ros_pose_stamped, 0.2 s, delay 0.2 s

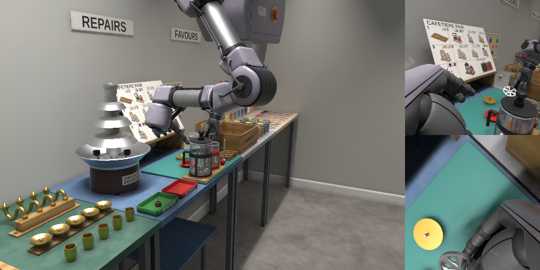R 414 -357 99, -15 88 -44, 31 -38 -87, 0, tips 15 40 123, 21 52 125, 5 52 124, -12 43 56, -28 40 50. L 200 82 241, -6 -73 -68, -92 31 -25, 96, tips 15 10 124, 26 -103 125, 5 -104 125, -16 -104 121, -39 -101 104. Base. Camera -552 973 513, 57 -79 -23, -81 -59 1
right_pose: {position: {x: 0.4137, y: -0.3574, z: 0.0991}, orientation: {x: -0.832, y: -0.173, z: -0.018, w: 0.528}}
right_gripper: {position: 0.0000}
right_thumb: {thumb_x: 0.0151, thumb_y: 0.0398, thumb_z: 0.1235}
right_index: {index_x: 0.0209, index_y: 0.0525, index_z: 0.1247}
right_middle: {middle_x: 0.0050, middle_y: 0.0520, middle_z: 0.1245}
right_ring: {ring_x: -0.0117, ring_y: 0.0426, ring_z: 0.0557}
right_little: {little_x: -0.0278, little_y: 0.0404, little_z: 0.0504}
left_pose: {position: {x: 0.2002, y: 0.0822, z: 0.2413}, orientation: {x: 0.494, y: -0.772, z: 0.318, w: 0.243}}
left_gripper: {position: 0.0960}
left_thumb: {thumb_x: 0.0151, thumb_y: 0.0100, thumb_z: 0.1237}
left_index: {index_x: 0.0256, index_y: -0.1027, index_z: 0.1254}
left_middle: {middle_x: 0.0050, middle_y: -0.1044, middle_z: 0.1252}
left_ring: {ring_x: -0.0160, ring_y: -0.1045, ring_z: 0.1215}
left_little: {little_x: -0.0394, little_y: -0.1007, little_z: 0.1039}
base: {forward: 0.0000, left: 0.0000, turn_left: 0.000}

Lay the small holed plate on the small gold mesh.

right_pose: {position: {x: 0.4462, y: -0.3396, z: 0.0707}, orientation: {x: -0.847, y: 0.085, z: -0.093, w: 0.516}}
right_gripper: {position: 0.0001}
right_thumb: {thumb_x: 0.0161, thumb_y: 0.0498, thumb_z: 0.1198}
right_index: {index_x: 0.0200, index_y: 0.0466, index_z: 0.1222}
right_middle: {middle_x: 0.0050, middle_y: 0.0470, middle_z: 0.1220}
right_ring: {ring_x: -0.0116, ring_y: 0.0422, ring_z: 0.0560}
right_little: {little_x: -0.0274, little_y: 0.0396, little_z: 0.0509}
left_pose: {position: {x: 0.2002, y: 0.0819, z: 0.2414}, orientation: {x: 0.494, y: -0.772, z: 0.317, w: 0.243}}
left_thumb: {thumb_x: 0.0150, thumb_y: 0.0099, thumb_z: 0.1240}
left_index: {index_x: 0.0257, index_y: -0.1043, index_z: 0.1252}
left_middle: {middle_x: 0.0050, middle_y: -0.1042, middle_z: 0.1253}
left_little: {little_x: -0.0400, little_y: -0.1007, little_z: 0.1039}
base: {forward: -0.0001, left: 0.0001, turn_left: 0.000}
